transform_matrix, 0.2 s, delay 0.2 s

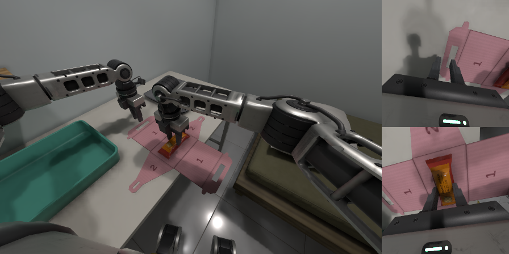R 416 141 41, 0 0 -100, -41 -91 0, 35. L 502 336 42, 0 0 -100, -41 -91 0, 23. Base. Head 11 46. Camera 119 16 432, 68 14 -72, 20 -98 0
right matrix: 0.914 -0.406 0.003 0.416 -0.406 -0.914 0.000 0.141 0.003 -0.001 -1.000 0.041; gripper: 0.035
left matrix: 0.913 -0.409 0.001 0.502 -0.409 -0.913 0.000 0.336 0.001 -0.001 -1.000 0.042; gripper: 0.023
base: 0.000 0.000 0.000
head: 0.199 0.799

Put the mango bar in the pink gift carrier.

right matrix: 0.914 -0.406 0.003 0.416 -0.406 -0.914 0.000 0.141 0.003 -0.001 -1.000 0.040; gripper: 0.050
left matrix: 0.912 -0.409 0.001 0.502 -0.409 -0.912 0.001 0.335 0.001 -0.001 -1.000 0.042
